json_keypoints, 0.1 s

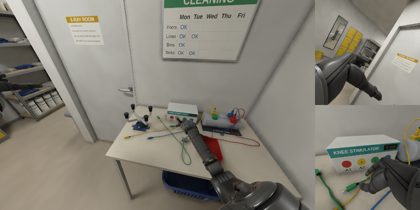R 582 -459 40, 61 20 -77, 31 -95 0, 13, tips 13 21 104, 13 57 105, 5 37 62, -8 34 55, -18 33 50. L 579 175 493, 86 -48 -18, -51 -83 -23, 81, tips 13 10 103, 18 -89 104, 3 -89 105, -11 -90 102, -24 -88 86. Base. Head -28 33. Camera 132 -42 604, 74 -39 -55, -47 -88 0
{"right": {"points": [508.7, -483.5, 131.5, 576.7, -443.4, 39.6, 587.1, -475.1, 39.5], "thumb": [13.0, 21.0, 104.5], "index": [12.8, 57.5, 105.4], "middle": [5.3, 36.5, 62.1], "ring": [-7.9, 33.8, 55.0], "little": [-17.9, 32.6, 49.9]}, "left": {"points": [475.8, 232.8, 515.0, 553.0, 133.5, 481.9, 604.5, 216.9, 504.7], "thumb": [12.7, 10.3, 103.3], "index": [17.7, -89.0, 104.3], "middle": [3.3, -89.5, 105.3], "ring": [-10.5, -90.1, 102.1], "little": [-23.6, -87.9, 85.7]}, "base": [0.0, 0.0, 0.000], "head": [-0.488, 0.575]}

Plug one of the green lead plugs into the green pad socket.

{"right": {"points": [508.9, -483.4, 138.4, 576.8, -442.8, 46.6, 587.6, -474.7, 46.6], "thumb": [13.0, 20.8, 104.5], "index": [12.6, 57.6, 105.4], "middle": [5.3, 36.6, 61.8], "ring": [-7.9, 33.8, 55.1], "little": [-17.3, 32.7, 49.3]}, "left": {"points": [475.6, 232.6, 515.1, 552.8, 133.2, 482.0, 604.3, 216.6, 504.8]}, "head": [-0.485, 0.578]}
